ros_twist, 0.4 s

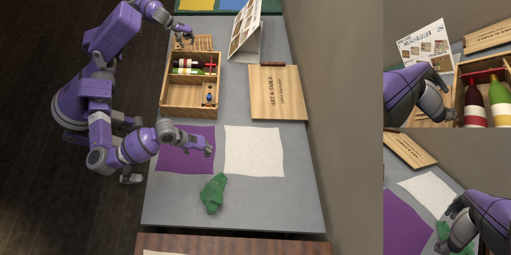R 488 -470 183, 0 0 -100, 100 0 0, 60, tips 15 9 124, 21 84 125, 4 84 125, -12 85 122. L 515 213 170, 8 -10 -99, -97 -25 -5, 23, tips 15 -21 124, 15 -73 125, 6 -44 74, -10 -40 66. Base. Camera 451 -1043 1202, 2 56 -83, 99 -10 -4

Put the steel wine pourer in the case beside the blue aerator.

right_twist: {linear: {x: 0.000, y: 0.000, z: 0.000}, angular: {x: 0.00, y: 0.00, z: 0.00}}
right_gripper: {position: 0.060}
right_thumb: {thumb_x: 0.000, thumb_y: 0.000, thumb_z: 0.000}
right_index: {index_x: 0.000, index_y: 0.000, index_z: 0.000}
right_middle: {middle_x: 0.000, middle_y: 0.000, middle_z: 0.000}
right_ring: {ring_x: 0.000, ring_y: 0.000, ring_z: 0.000}
left_twist: {linear: {x: -0.043, y: 0.195, z: 0.004}, angular: {x: -0.06, y: -0.01, z: -0.12}}
left_gripper: {position: 0.023}
left_thumb: {thumb_x: 0.000, thumb_y: 0.000, thumb_z: 0.000}
left_index: {index_x: 0.000, index_y: 0.000, index_z: 0.000}
left_middle: {middle_x: 0.000, middle_y: 0.000, middle_z: 0.000}
left_ring: {ring_x: 0.000, ring_y: 0.000, ring_z: 0.000}
cmd_vel: {linear: {x: 0.000, y: 0.000}, angular: {z: 0.000}}
